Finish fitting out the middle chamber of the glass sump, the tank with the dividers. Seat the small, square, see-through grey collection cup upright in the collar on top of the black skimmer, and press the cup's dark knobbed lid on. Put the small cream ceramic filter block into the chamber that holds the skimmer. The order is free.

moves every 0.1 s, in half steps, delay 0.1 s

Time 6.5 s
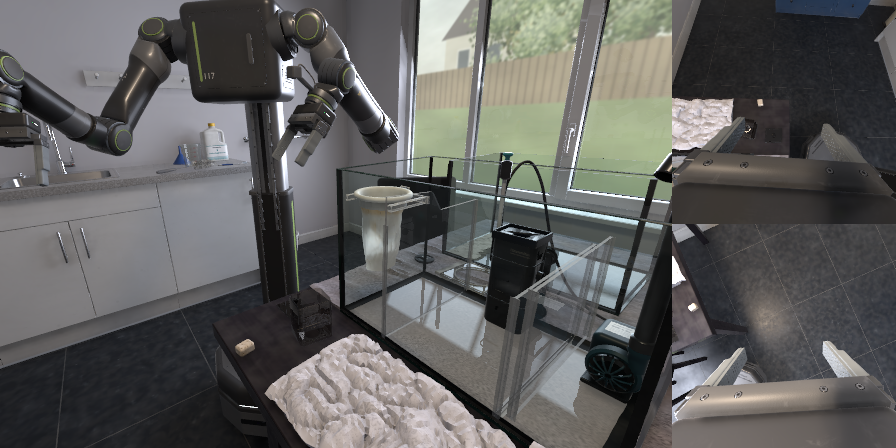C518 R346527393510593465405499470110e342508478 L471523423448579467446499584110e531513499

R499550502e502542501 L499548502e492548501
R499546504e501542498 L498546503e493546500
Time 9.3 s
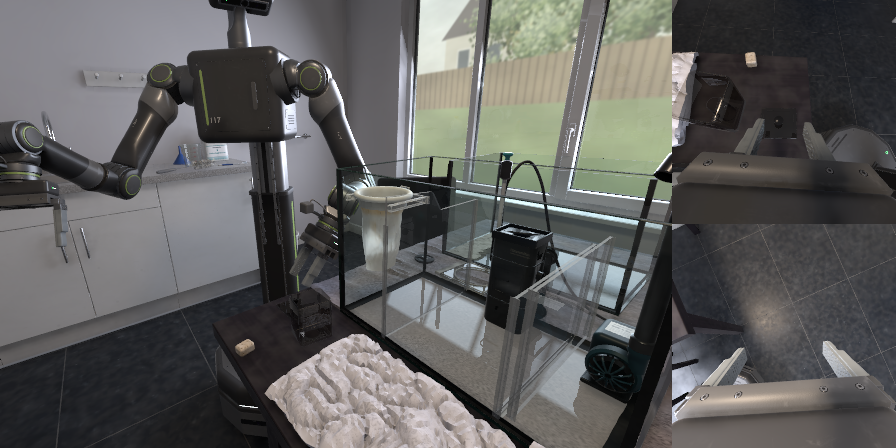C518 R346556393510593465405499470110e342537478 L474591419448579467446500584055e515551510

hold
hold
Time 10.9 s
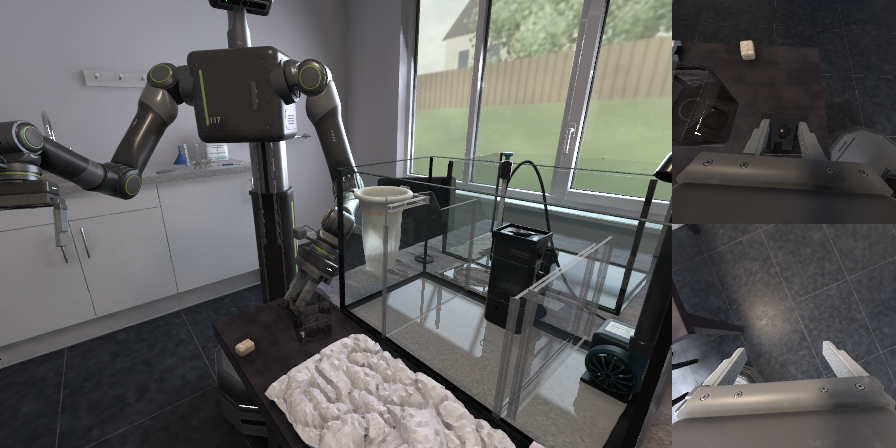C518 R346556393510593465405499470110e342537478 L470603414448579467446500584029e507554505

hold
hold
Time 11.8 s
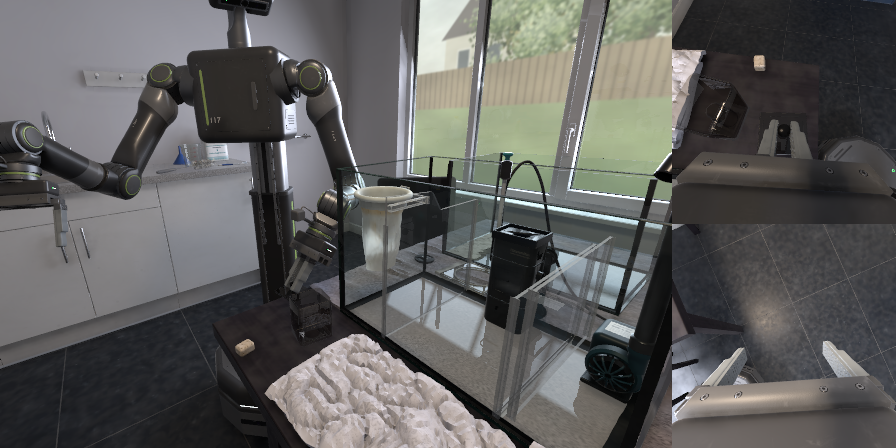C518 R346556393510593465405499470110e342537478 L469587415455579459433500574016e508554509

L507438490499464502500
L508456486500462500500
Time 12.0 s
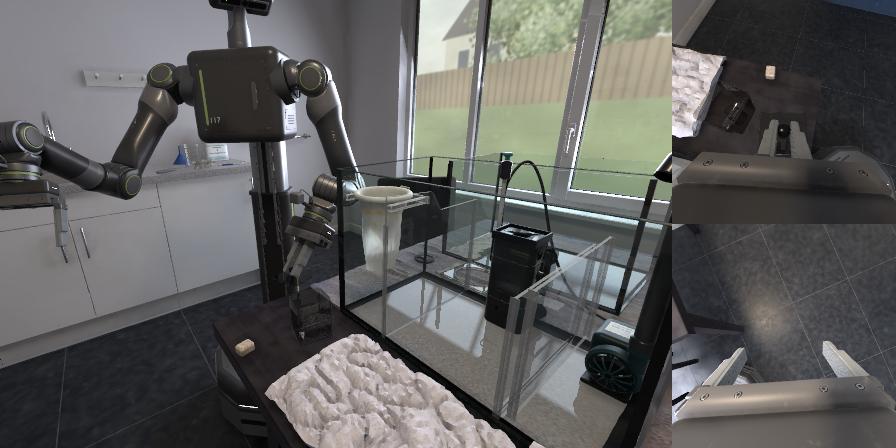C518 R346556393510593465405499470110e342537478 L470580414460579453423500564016e508554509

L509468484500462500500
L511478481500462500500
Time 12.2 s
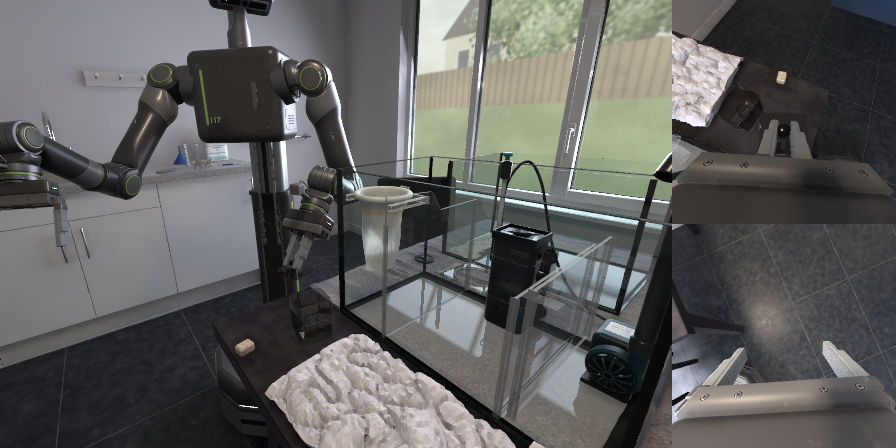C518 R346556393510593465405499470110e342537478 L471577412468579448415500552016e505555509

L512482479500462500500
L513488478500462500500
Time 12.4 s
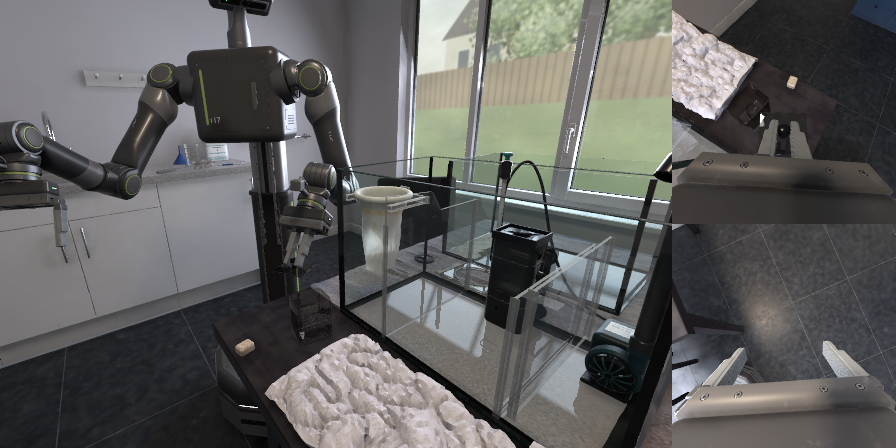C518 R346556393510593465405499470110e342537478 L473575409476579444408500539016e502555508

L515490476498462499500
L516492474498462499500
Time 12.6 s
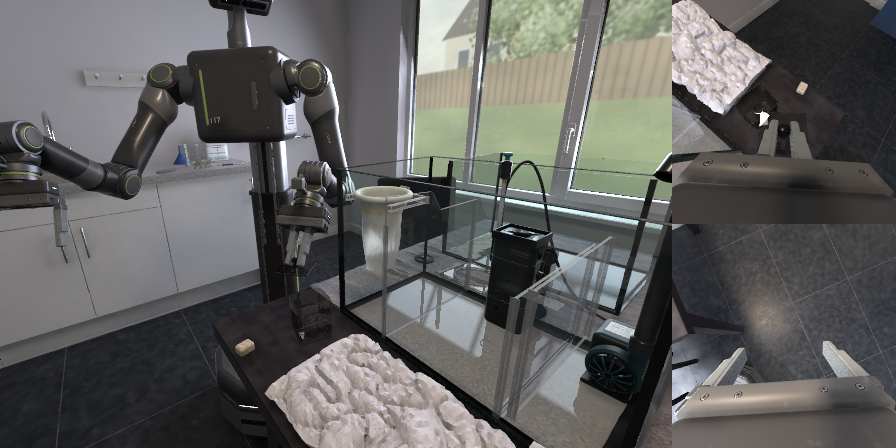C518 R346556393510593465405499470110e342537478 L474574406484579440403500525016e498556506

L516494474500462500500
L516498474500464500500
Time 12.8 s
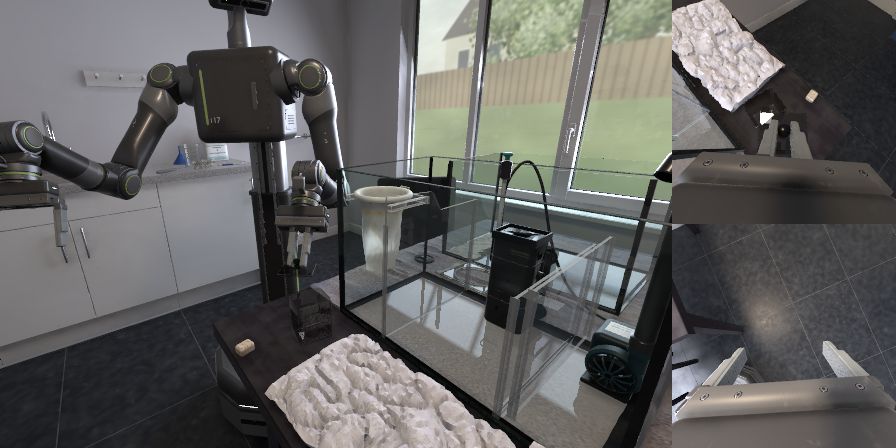C518 R345556393510593465405499470110e342537478 L476573403493579439401500511016e494556504

L517498473500462500500
L517498473500462500500
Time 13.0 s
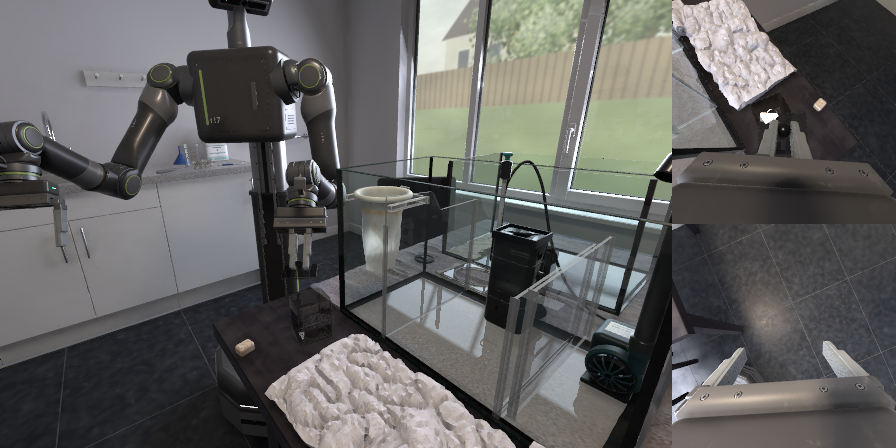C518 R345556393510593465405499470110e342537478 L478573400502579439400499496016e491556501

L517496473500462500500
L516498474501464498500
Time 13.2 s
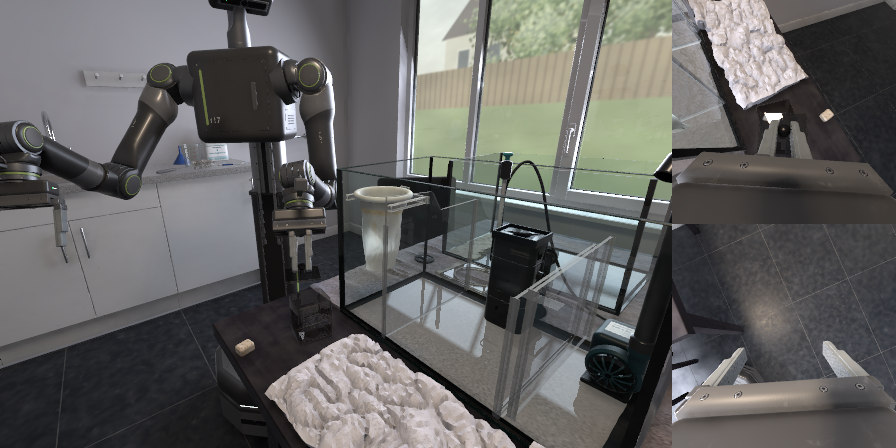C518 R345556393510593465405499470110e342537478 L480573397511579440402499482016e488556497

L515500476501466498500
L513500482498472499500
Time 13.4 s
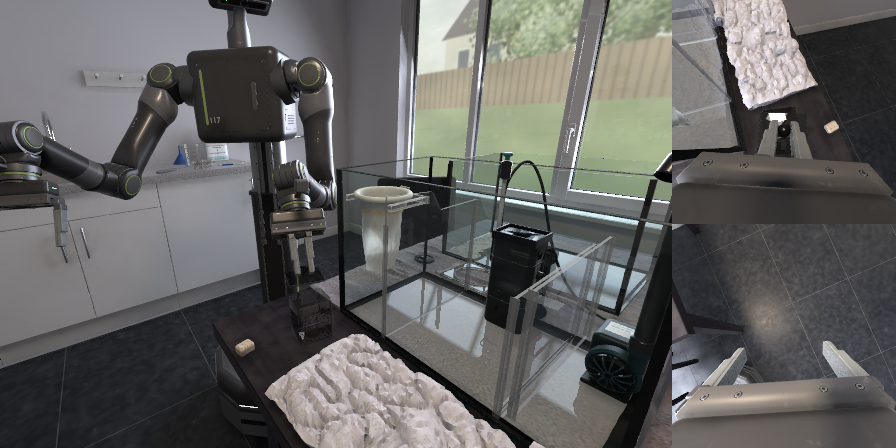C518 R345556393510593465405499470110e342537478 L481573394519579442405500469016e485555493

L509498487498482499500
L503498495500492500500
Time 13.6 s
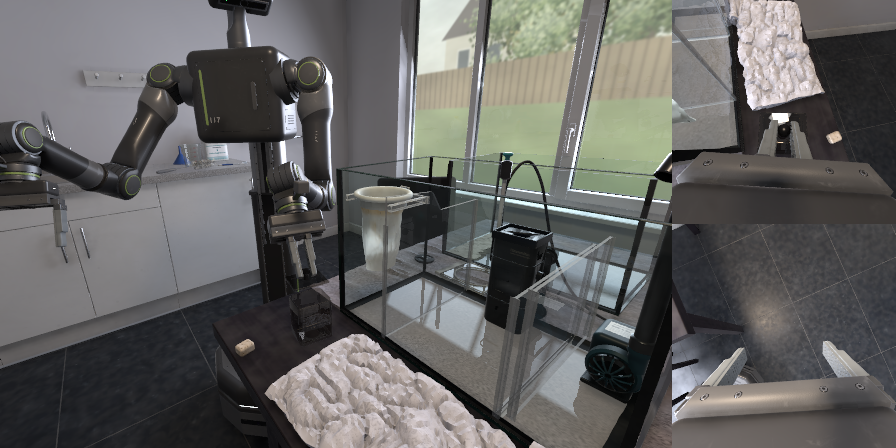C518 R345556393510593465405499470110e342537478 L482573392524579443408500462016e483555491

L502498501
hold
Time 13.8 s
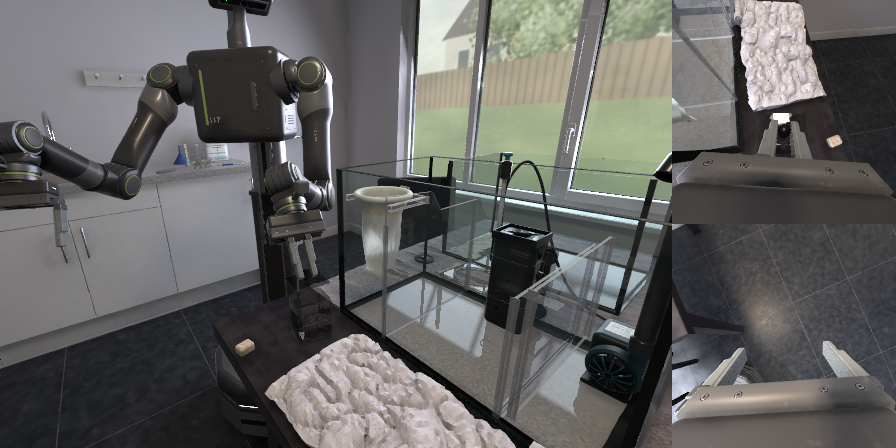C518 R345556393510593465405499470110e342537478 L482573392524579444408500461016e483555490

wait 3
L502500501
hold
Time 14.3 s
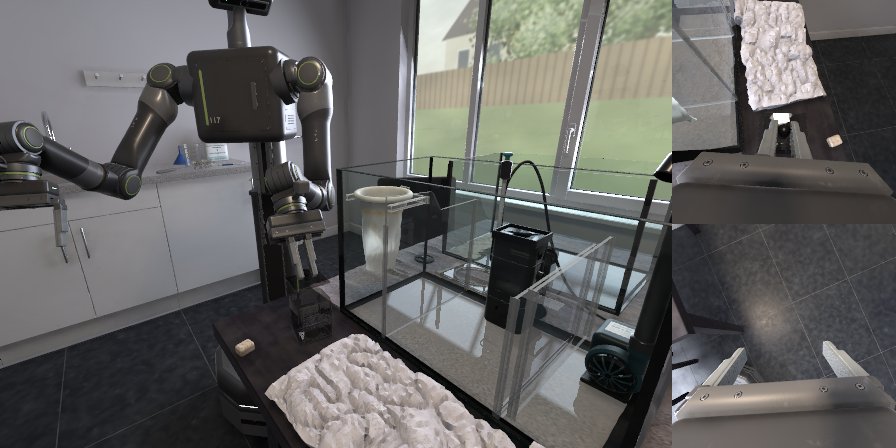C518 R345556393510593465405499470110e342537478 L482573392524579444408500461016e484555490

hold
L502498501
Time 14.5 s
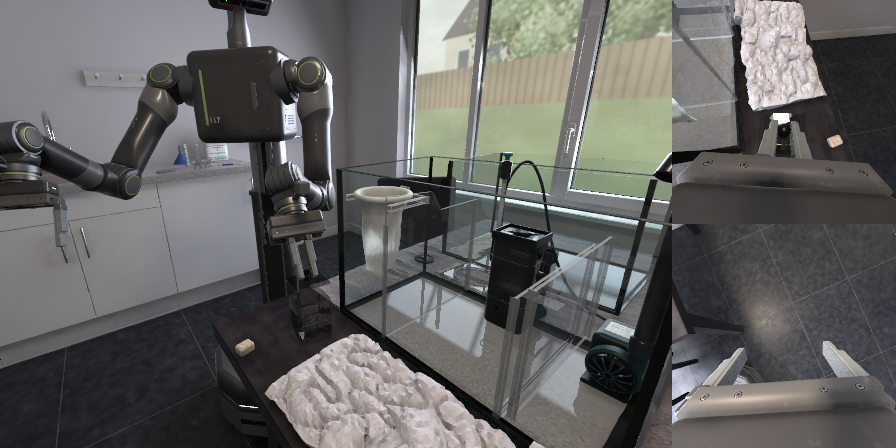C518 R345556393510593465405499470110e342537478 L483574392524579444408500461016e484555490

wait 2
L501508498503498500500
L502518497506498499500
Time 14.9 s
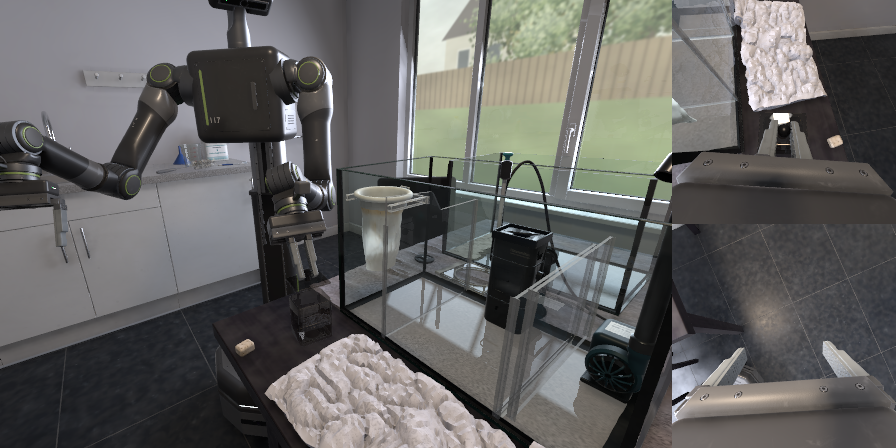C518 R345556393510593465405499470110e342537478 L483574391524579444408501460016e484555490

L503526495
L502526497503500500500
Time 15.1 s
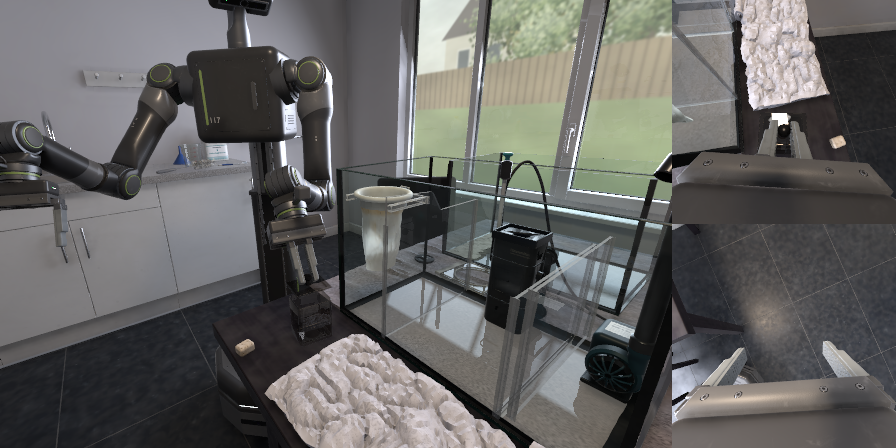C518 R345556393510593465405499470110e342537478 L483577391525580446408502460016e484554489

L503518500507500497500
L503508502508500499500
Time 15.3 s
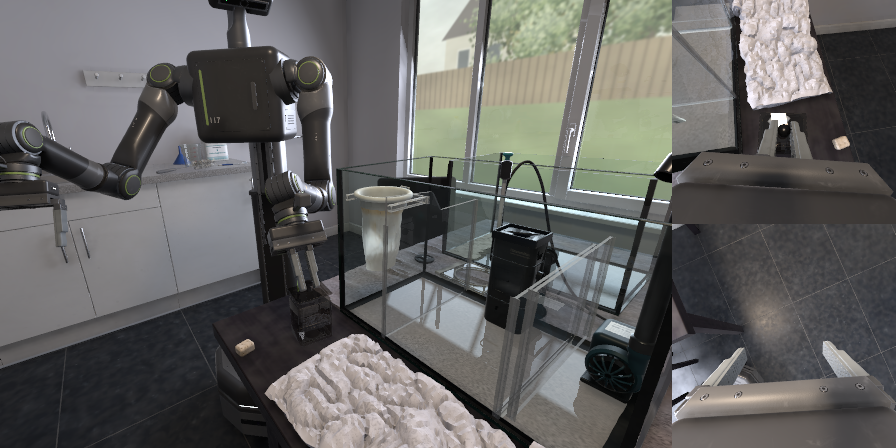C518 R345556393510593465405499470110e342537478 L483580390526581448408504460016e484554488

L503504502
L502504501
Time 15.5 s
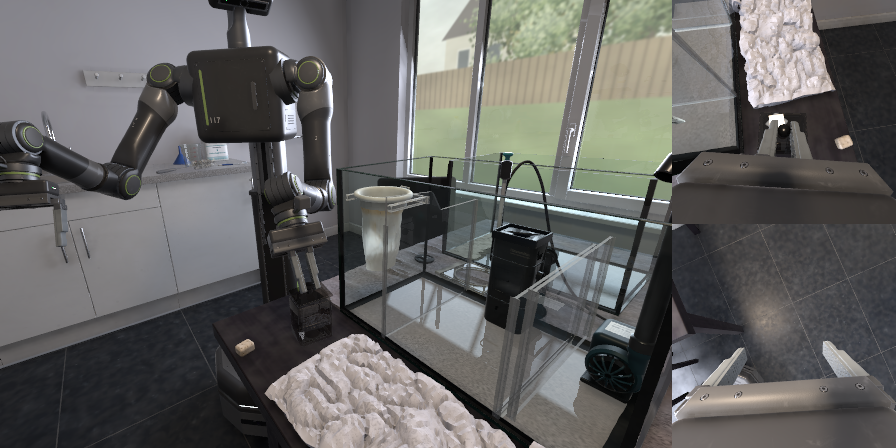C518 R345556393510593465405499470110e342537478 L484580390526582450408504460016e484554487

L500502500
L500500497
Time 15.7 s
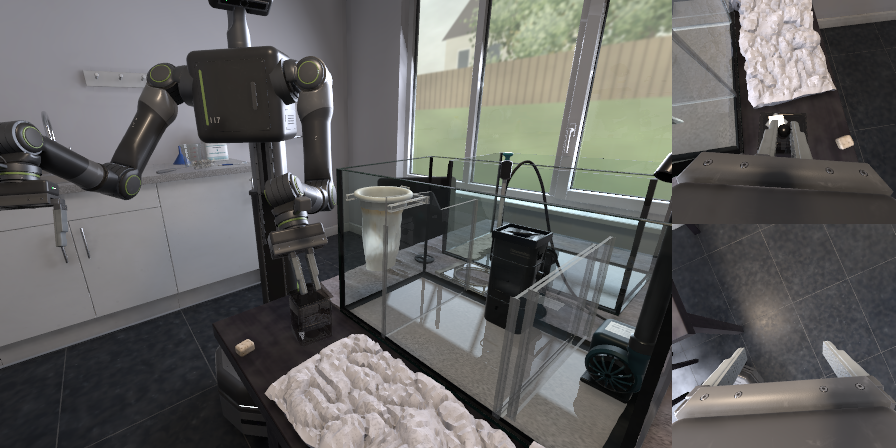C518 R345556393510593465405499470110e342537478 L484581390526583450408504460016e484554487

L499500494
hold
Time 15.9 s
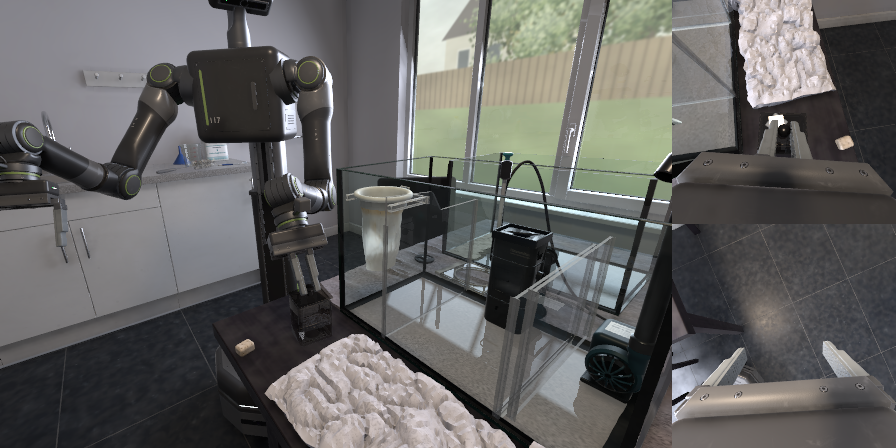C518 R345556393510593465405499470110e342537478 L484581389526582450408504460016e484554487

L500500500494500501500
L500502503492500501500
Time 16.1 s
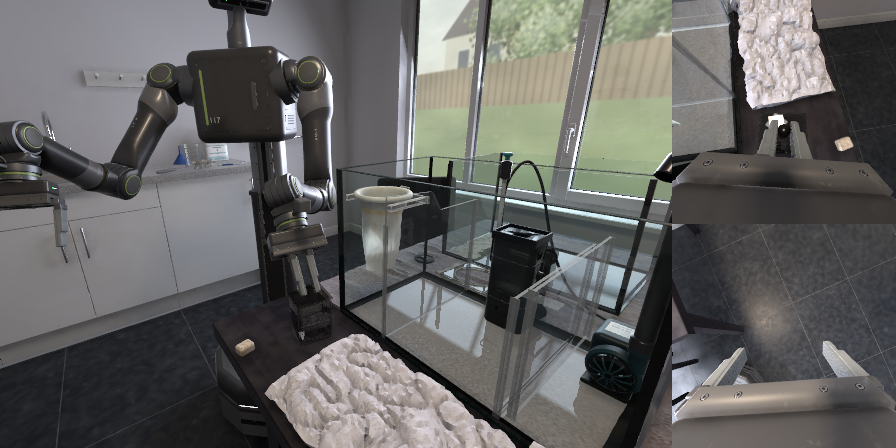C518 R345556393510593465405499470110e342537478 L483581389526582448408503460016e484554487

L501504506490500503500
L501506506492500501500
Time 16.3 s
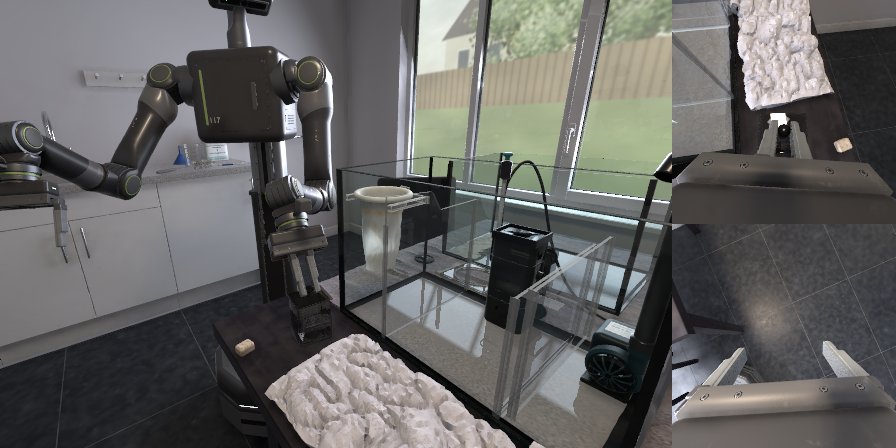C518 R345556393510593465405499470110e342537478 L484581389525580445408501460016e484554489

L501510506494500501500
L501514506
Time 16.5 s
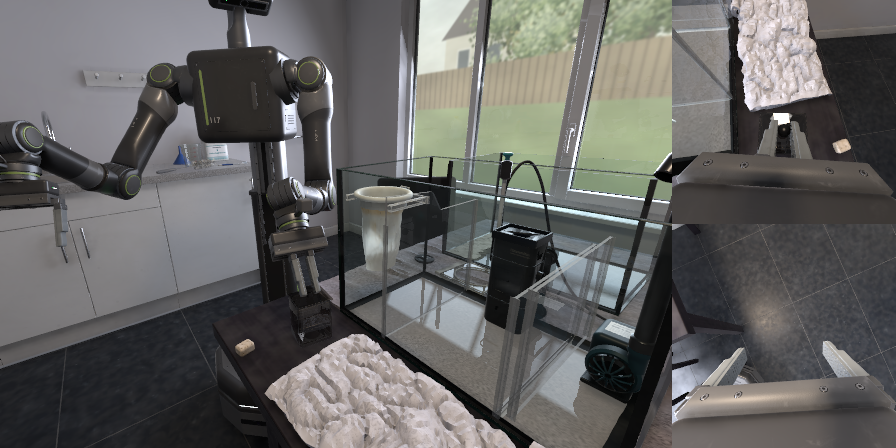C518 R345556393510593465405499470110e342537478 L484582389525578443408500460016e484555491

L501518506
L501520506
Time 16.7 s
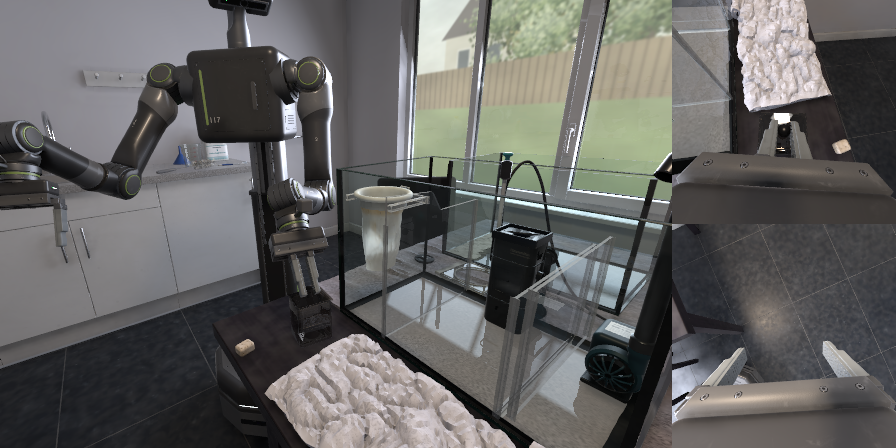C518 R345556393510593465405499470110e342537478 L483582389525578442408500460016e484555491

hold
hold
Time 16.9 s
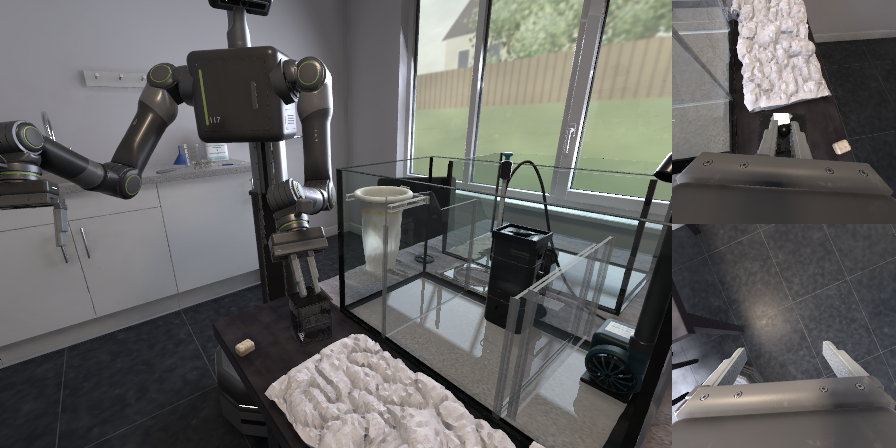C518 R345556393510593465405499470110e342537478 L483582389525577442408499460016e484555491

L503514507
L503504507
L503492507
